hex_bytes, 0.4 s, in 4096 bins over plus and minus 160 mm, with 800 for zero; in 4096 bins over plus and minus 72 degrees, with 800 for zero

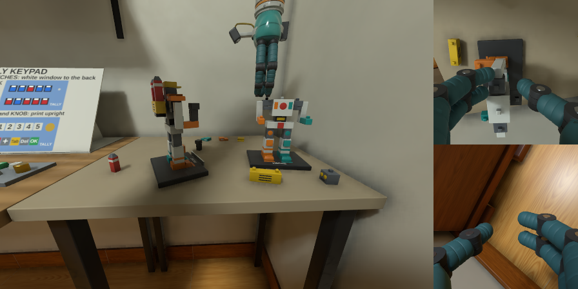R 171 663 -373, -17 78 -60, -57 42 71, 25, tips 0 -22 145, 12 21 147, -12 21 147. L 111 -24 378, 0 100 0, 20 0 98, 26, tips 0 21 145, 12 -19 146, -12 -26 147. Base. Head 16 17. Camera 938, 0 29 96, 100 0 0

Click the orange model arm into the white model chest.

800800800800800800CBD8008008008008008008008008007EC7DB7F480180080ECC6800800800800800800800821805800800800800800
